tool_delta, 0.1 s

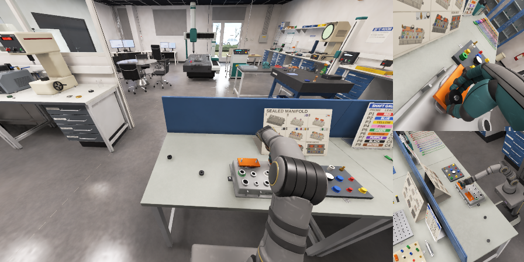R 413 538 470, -1 100 1, 100 1 0, 21, tips 8 21 104, 21 53 105, 7 56 105. Base. Camera 638, 0 59 81, 100 0 0

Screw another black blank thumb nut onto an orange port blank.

R499499500500499501485t513523492i497490496m498484493 B500500500
